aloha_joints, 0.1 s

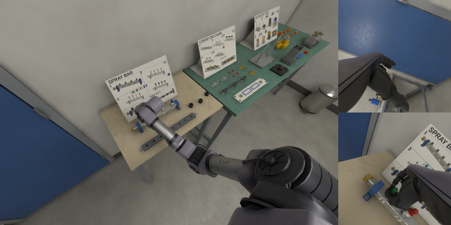R joints 21 6 87 6 -71 1, 597 -311 939, -1 1 -100, 100 -3 -1, 12, tips 12 28 124, 22 66 125, 5 44 68, -11 40 60, -27 38 55. L joints -10 24 110 154 41 -161, 503 376 929, 42 55 -72, -89 9 -45, 96, tips 15 12 123, 26 -105 124, 5 -106 125, -16 -106 122, -40 -102 103. Torso joints 554. Base. Head -53 56. Camera 203 -57 1655, 34 -44 -83, -80 -60 0
[-0.172, 0.420, 1.919, 2.689, 0.718, -2.806, 1.00, 0.015, 0.012, 0.123, 0.026, -0.105, 0.124, 0.005, -0.106, 0.125, -0.016, -0.106, 0.122, -0.040, -0.102, 0.103, 0.367, 0.103, 1.518, 0.098, -1.245, 0.025, 0.13, 0.012, 0.028, 0.124, 0.022, 0.066, 0.125, 0.005, 0.044, 0.068, -0.011, 0.040, 0.060, -0.027, 0.038, 0.055, 0.554, 0.000, 0.000, 0.000, -0.923, 0.979]

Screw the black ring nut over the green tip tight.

[-0.172, 0.420, 1.919, 2.689, 0.717, -2.806, 1.00, 0.015, 0.012, 0.123, 0.026, -0.105, 0.124, 0.005, -0.106, 0.125, -0.016, -0.106, 0.122, -0.040, -0.102, 0.103, 0.383, -0.017, 1.439, -0.317, -1.255, 0.500, 0.00, 0.018, 0.042, 0.120, 0.021, 0.052, 0.120, 0.005, 0.044, 0.065, -0.011, 0.042, 0.057, -0.027, 0.039, 0.053, 0.554, 0.000, 0.000, 0.000, -0.923, 0.979]
